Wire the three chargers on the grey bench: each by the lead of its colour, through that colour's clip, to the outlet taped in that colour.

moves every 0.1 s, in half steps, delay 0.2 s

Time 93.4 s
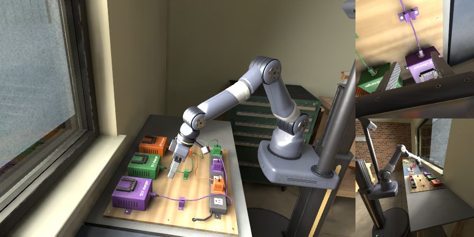C524 R503635429468594487488483402066e588539470

R590454538506500493500
R583462533510502494500
R572470526510502494500
R555478518510500494500
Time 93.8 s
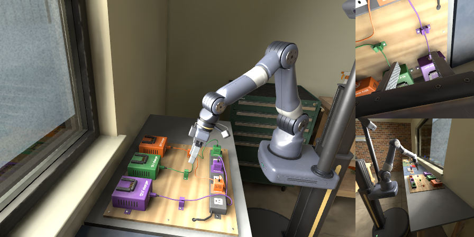C524 R522624437472595490487486402066e604527477

R538486513507500495500
R523492507505502497500
R511496505
hold
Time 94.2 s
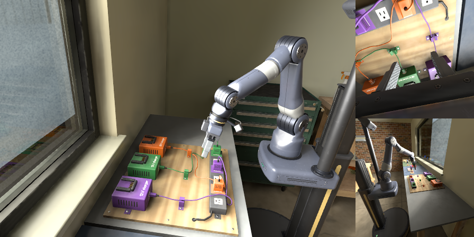C524 R531621440475597495486492401066e611524479

hold
hold
hold
hold
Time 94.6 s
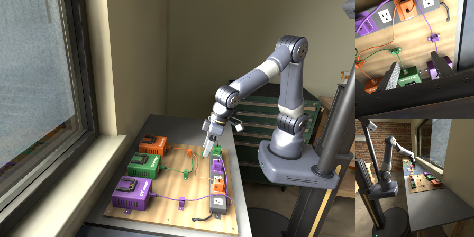C524 R531621440475597496486492401066e611524479

hold
hold
hold
hold
